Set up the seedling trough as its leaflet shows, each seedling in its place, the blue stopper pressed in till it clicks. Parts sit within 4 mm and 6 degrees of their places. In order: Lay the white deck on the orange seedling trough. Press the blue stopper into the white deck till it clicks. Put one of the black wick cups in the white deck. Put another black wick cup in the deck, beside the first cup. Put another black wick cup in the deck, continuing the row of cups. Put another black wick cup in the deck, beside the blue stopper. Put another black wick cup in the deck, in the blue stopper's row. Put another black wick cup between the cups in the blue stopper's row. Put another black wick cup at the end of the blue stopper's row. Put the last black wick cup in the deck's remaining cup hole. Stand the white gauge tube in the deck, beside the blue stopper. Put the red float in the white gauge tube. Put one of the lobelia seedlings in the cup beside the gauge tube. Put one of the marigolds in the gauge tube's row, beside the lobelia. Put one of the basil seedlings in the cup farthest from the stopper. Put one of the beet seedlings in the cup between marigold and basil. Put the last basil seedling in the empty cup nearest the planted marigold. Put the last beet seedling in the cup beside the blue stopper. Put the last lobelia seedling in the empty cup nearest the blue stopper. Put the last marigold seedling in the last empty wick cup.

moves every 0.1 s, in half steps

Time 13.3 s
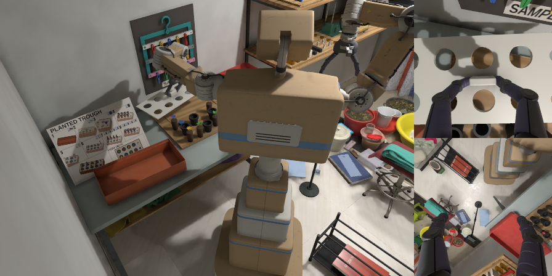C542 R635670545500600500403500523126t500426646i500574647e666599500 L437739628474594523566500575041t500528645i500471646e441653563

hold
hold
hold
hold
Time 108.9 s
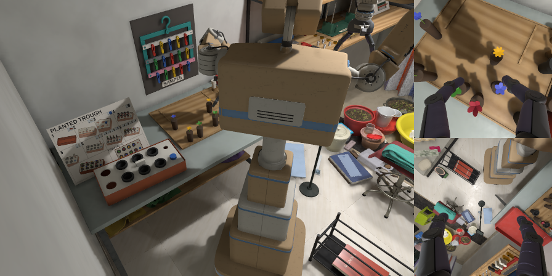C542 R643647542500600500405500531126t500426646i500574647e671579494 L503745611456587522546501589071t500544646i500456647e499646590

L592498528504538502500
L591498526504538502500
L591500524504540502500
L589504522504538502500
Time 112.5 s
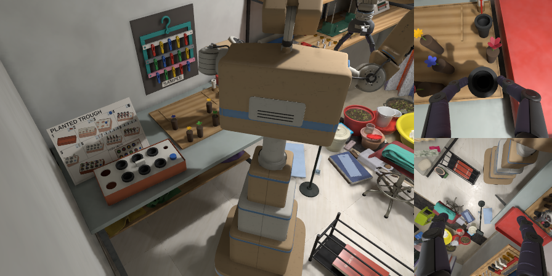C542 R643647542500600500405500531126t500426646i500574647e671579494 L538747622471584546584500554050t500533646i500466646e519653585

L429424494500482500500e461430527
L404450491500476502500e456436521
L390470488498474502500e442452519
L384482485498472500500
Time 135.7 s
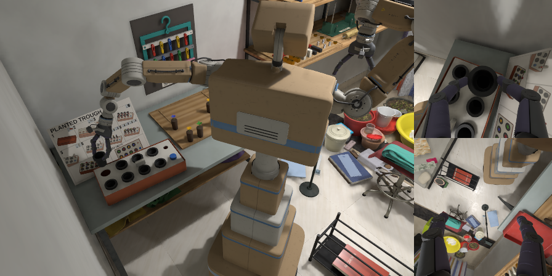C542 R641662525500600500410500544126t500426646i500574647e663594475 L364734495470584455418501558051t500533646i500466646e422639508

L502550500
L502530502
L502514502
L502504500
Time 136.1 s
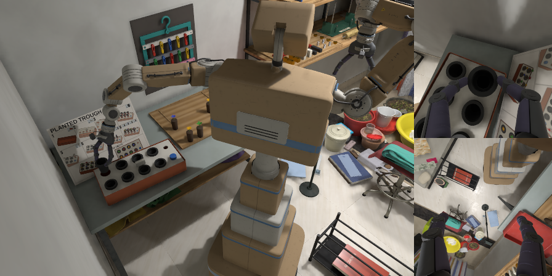C542 R642662525500600500410500544126t500426646i500574647e663594475 L364742495469584455418501557051t500533646i500466646e421645510

hold
hold
hold
hold
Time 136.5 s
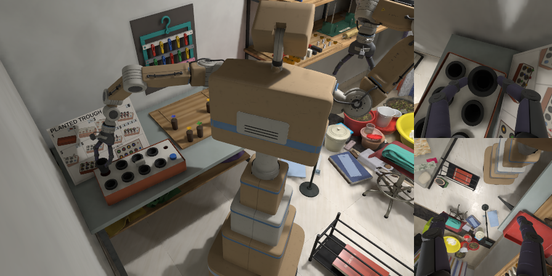C542 R641662525500600500410500544126t500426646i500574647e663594475 L364743495469584455418501557051t500533646i500466646e421646510

hold
L502498500
hold
L502498500
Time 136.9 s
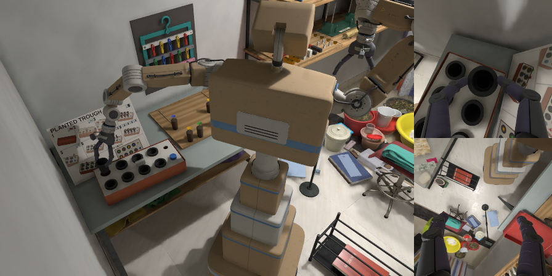C542 R641662525500600500410500544126t500426646i500574647e663594475 L364743495469584455418501557051t500533646i500466646e421646510

hold
hold
L500510500
L498526500e498532502
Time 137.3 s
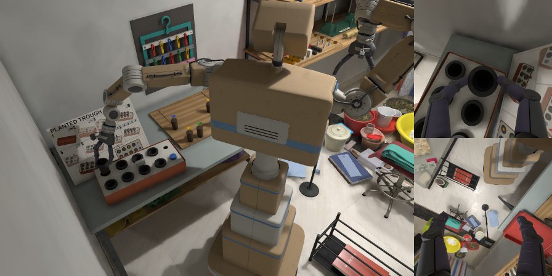C542 R641662525500600500410500544126t500426646i500574647e663594475 L364743495469584455418501557051t500533646i500466646e421647510

Re498498500 L500542500e500548498
L502548500e502556498
L502544500e504550500
L502538498e506548497
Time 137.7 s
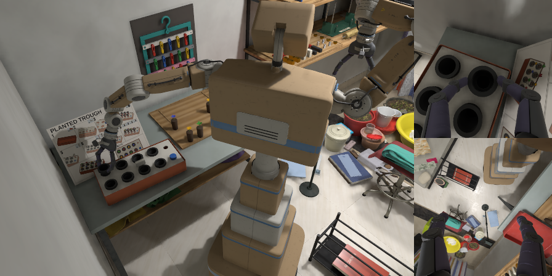C542 R641662525500600500410500544126t500426646i500574647e663594475 L364754495469584455418501557051t500533646i500466646e421657510

L502524498e506534497
L502514498t500489498i500516497e506524495
L502506498t500496499i500505499
Lt500501500i500499500
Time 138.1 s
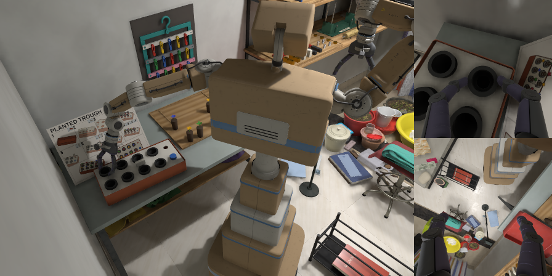C542 R642662525500600500410500544126t500426646i500574647e663594475 L364758495469584455418501557051t500534646i500466646e422663509

L502498500t500503500i500497500
Lt500505500i500496500
Lt500508500i500493500
Lt500509500i500495500
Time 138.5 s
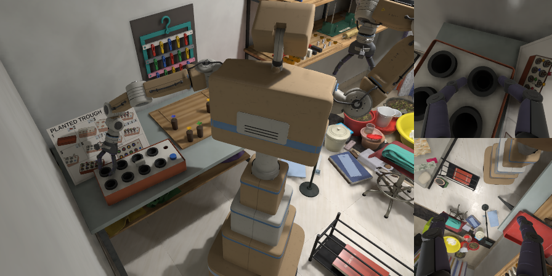C542 R642662525500600500410500544126t500426646i500574647e663594475 L364758495469584455418501557060t500538646i500461646e422663509

Lt500508500i500497500
hold
L502492498
L502484498i500501500
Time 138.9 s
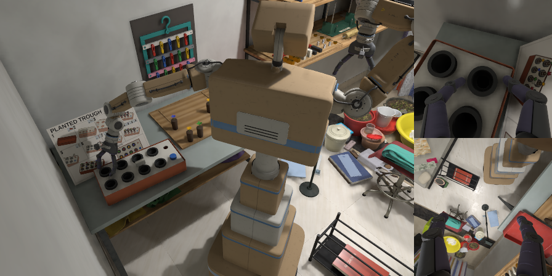C542 R641662525500600500410500544126t500426646i500574647e663594475 L364758495469584455418501558071t500546646i500458646e422663509

L502468498t500494500i500508499
L502452498502500500500t500497500i500500501
L502452498t500497500i500498500
L502460498
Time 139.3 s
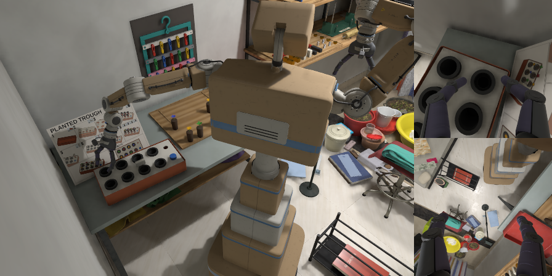C542 R642662525500600500410500544126t500426646i500574647e663594475 L364750495469584455418500558065t500542646i500460647e421656507

L502470498i500498500
L502476500
L500486500e503496490
L502492498500500502500e503504490
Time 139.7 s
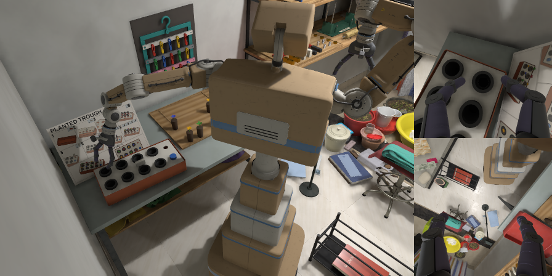C542 R641662525500600500410500544126t500426646i500574647e663594475 L364745495469584456418500558067t500542646i500458647e422653505

Le501500494
hold
hold
hold
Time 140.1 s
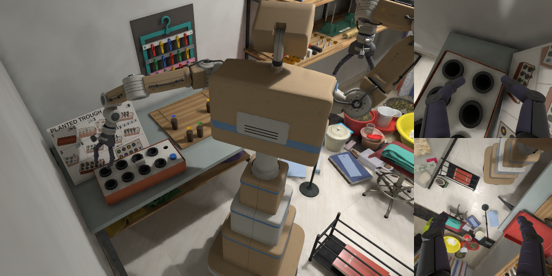C542 R641662525500600500410500544126t500426646i500574647e663594475 L364745495468584456418500558067t500542646i500458647e422653504

R502502498
R502508498e500510502 Le500502500
R502516498e500518502 Le500504498
R502522498e500526502 Le502506496
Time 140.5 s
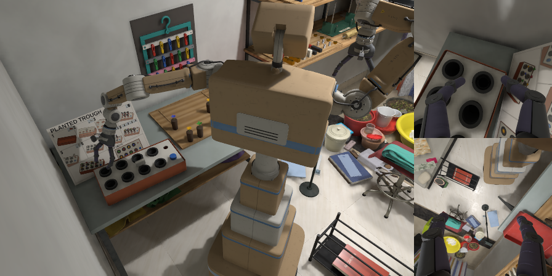C542 R641663525500600500410500544126t500426646i500574647e663596475 L364745495468584456418500558067t500542646i500458647e422653504

R502528498e500530500 Le502508496
R502534498e498534500 Le503510494
R502536498e498538500 Le503510494
R502538498e500542502 Le504512496
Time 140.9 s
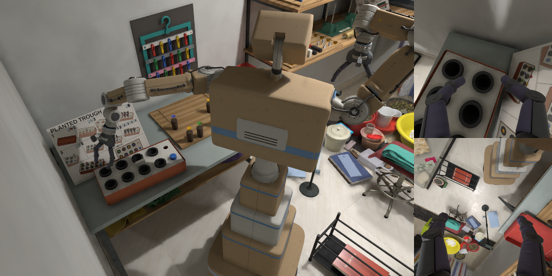C542 R641671525500600500410500544126t500426646i500574647e664603475 L364745495468584456418500558067t500542646i500458647e422655503

R502538500e500542502 Le504512498
R504538500e500540500 Le506512497
R504534498e500536500 Le506514497
R502532498e500532500 Le504514498
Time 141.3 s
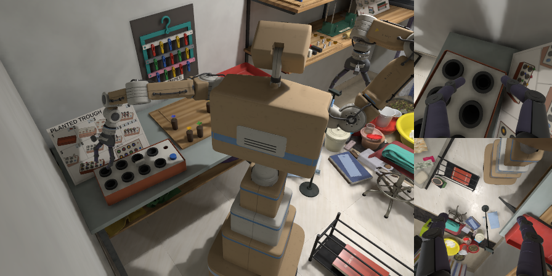C542 R642679525500600500410500544126t500426646i500574647e664612475 L364745495468584456418500558067t500542646i500458647e424658502

R500526498e500526500 Le504510500
R502518498e500520500 Le502508502
R502510498e500512500
hold
